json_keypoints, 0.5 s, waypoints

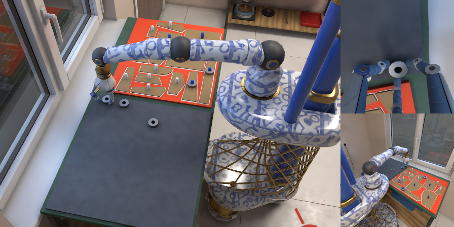R 716 88 25, 4 2 -100, 73 -69 1, 41, tips 0 -27 147, 27 15 147, -24 14 147. Base. Camera 233 1060 1233, 12 -61 -78, -98 -20 0
{"arm": {"points": [711.1, 85.0, 144.9, 693.3, 108.5, 24.7, 737.7, 66.5, 25.4], "thumb": [0.0, -26.7, 147.0], "index": [26.8, 15.0, 146.8], "middle": [-24.4, 14.3, 146.8]}, "base": [0.0, 0.0, 0.000]}

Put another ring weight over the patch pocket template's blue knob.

{"arm": {"points": [710.8, 82.9, 170.2, 699.8, 100.0, 50.0, 730.7, 70.9, 50.5], "thumb": [0.0, -14.0, 142.1], "index": [8.9, 5.9, 140.1], "middle": [-6.1, 3.4, 139.2]}}
